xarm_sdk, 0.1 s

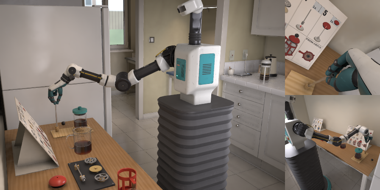R 629 -510 200, 6 -2 -100, 99 -9 6, 0, tips 16 38 125, 23 52 126, 6 53 126, -10 41 62, -21 40 56. Base. Camera 888 1206 686, -43 -87 -26, -90 44 1
arm.set_servo_cartesian([629.1, -510.5, 199.9, 176.6, 0.8, 84.9])
arm.set_gripper_position(0)
arm.move_thumb(15.5, 38.2, 124.7)
arm.move_index(23.4, 51.9, 125.9)
arm.move_middle(6.4, 52.6, 125.8)
arm.move_ring(-10.3, 40.8, 61.7)
arm.move_little(-21.4, 40.3, 55.8)
base.move(0.0, 0.0, 0.0)

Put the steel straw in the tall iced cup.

arm.set_servo_cartesian([628.7, -510.6, 228.8, 176.6, 0.9, 84.9])
arm.move_thumb(15.6, 43.1, 123.4)
arm.move_index(22.8, 49.6, 125.1)
arm.move_middle(6.2, 49.6, 124.5)
arm.move_ring(-10.5, 41.1, 61.6)
arm.move_little(-20.8, 39.5, 56.4)
